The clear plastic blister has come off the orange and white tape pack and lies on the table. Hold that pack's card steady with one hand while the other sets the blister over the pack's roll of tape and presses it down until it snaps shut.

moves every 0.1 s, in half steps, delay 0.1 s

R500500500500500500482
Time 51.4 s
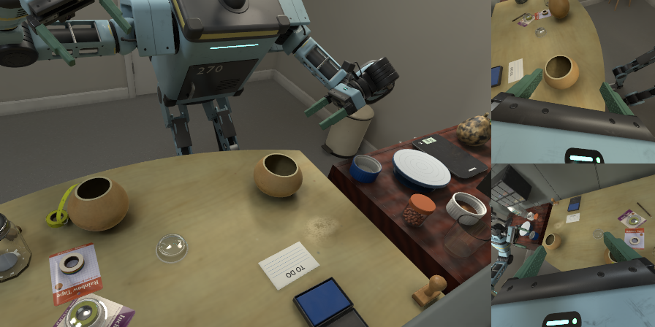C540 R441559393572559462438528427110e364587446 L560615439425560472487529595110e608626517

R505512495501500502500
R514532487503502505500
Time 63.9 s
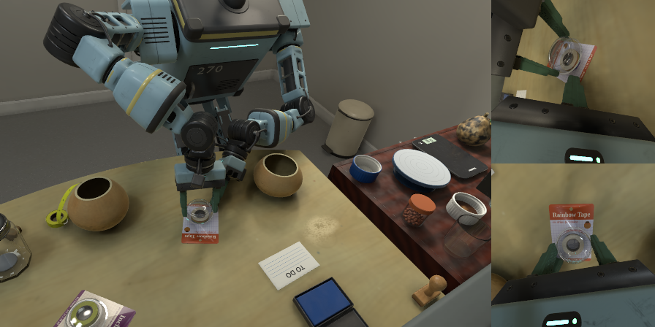C540 R491654382506598480405500470064e420565413 L497659392471561426473569567000e561640490

R500502498
hold
R499506498
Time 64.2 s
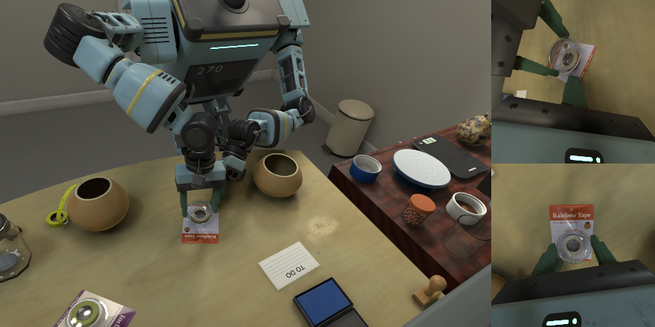C540 R491654381506598480405500470064e420565413 L497659392471561426473569567000e561640490

R499514496
R500522494
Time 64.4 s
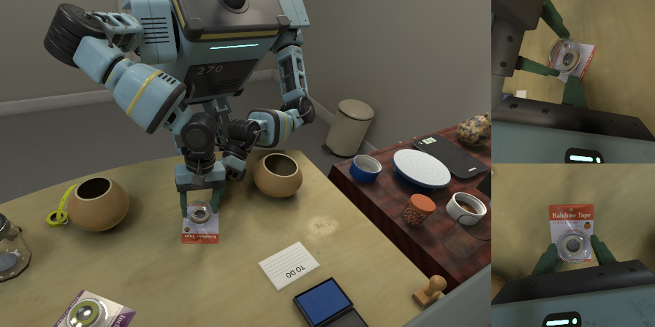C540 R491655381506598480405500470064e420566413 L497659392471561426473569567000e561640490

R499524496e501520494
R499520498e495524495
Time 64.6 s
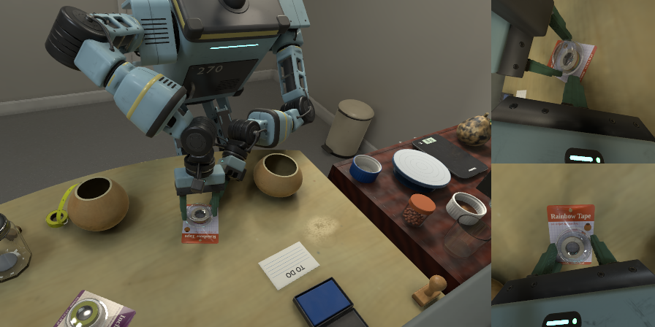C540 R491657381506598480405500470064e421567412 L497659392471561426473569567000e561640490

R500516498e497522495
R500518498e499520496
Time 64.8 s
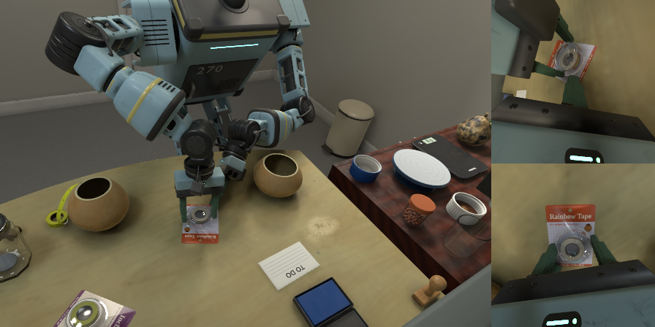C540 R491658381507598480405500470064e420569412 L497659392471561426473569567000e561640490

R500524498
R498528500
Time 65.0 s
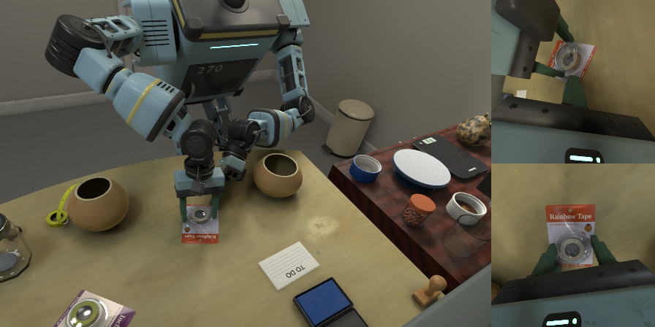C540 R491658381507598480405500470064e420571411 L497659392471561426473569567000e561639490

R500532498
R500534498
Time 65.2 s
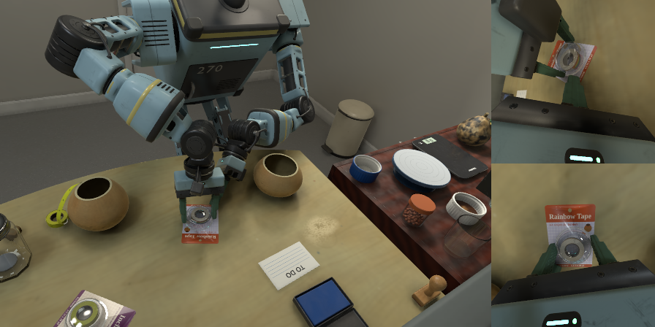C540 R491659381506598479404500470064e420571411 L497659392471560426473569567000e561640490

hold
hold
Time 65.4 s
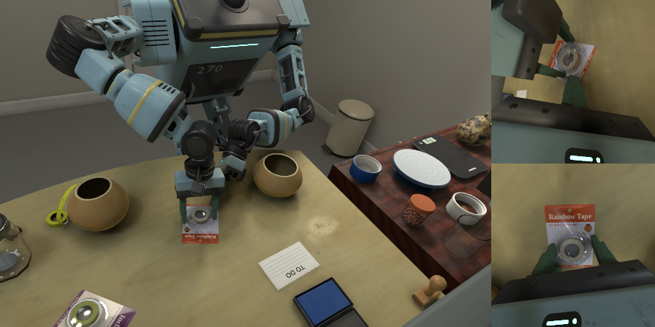C540 R491659381506598479404499471065e420571411 L497659392471560426473569567000e561640490

R500530500
hold
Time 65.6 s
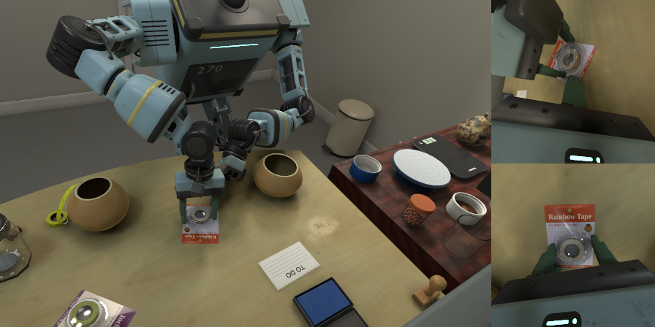C540 R491659381506598479404500471065e420571411 L497659392471560426473569567000e561640490

R500520500 L503506505
R500508500 L503492519
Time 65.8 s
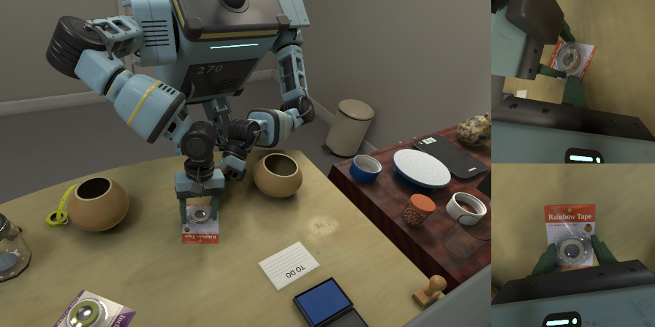C540 R491660381506598479404500471065e420571411 L497659392471560426473569567000e561640490

R500496500 L503474546
R500488500 L501452570e531508518
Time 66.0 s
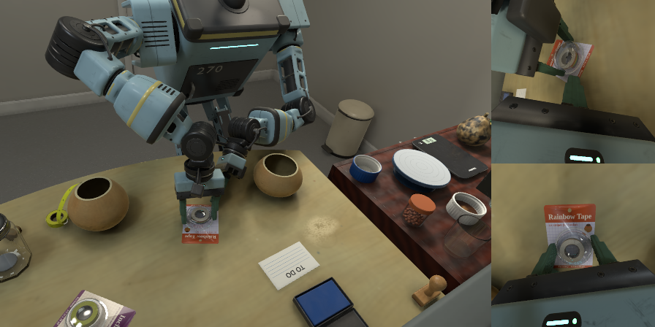C540 R491660381506598480404500470065e420571411 L497658395471561426473568568000e562640491

R500484502 L500454574e531506516
L501464560e521506514
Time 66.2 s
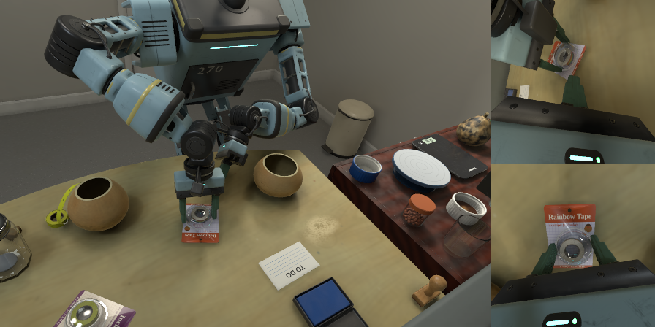C540 R491658381506598480405500470065e420570412 L497652403471561426473569567000e565641493

L501478537e512504509
R500500498 L500490516
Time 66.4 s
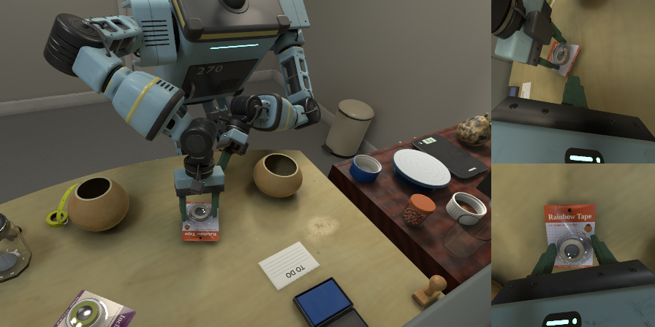C540 R490657381506598480405500470065e419570412 L497648408471561426473569567000e568642495

hold
hold
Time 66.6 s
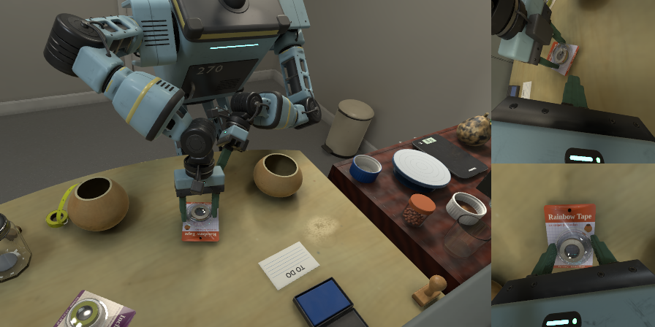C540 R491657381506598480405500470065e419570412 L497648410471561426473568568000e568642495

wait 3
R500500502 L498500500
hold
hold
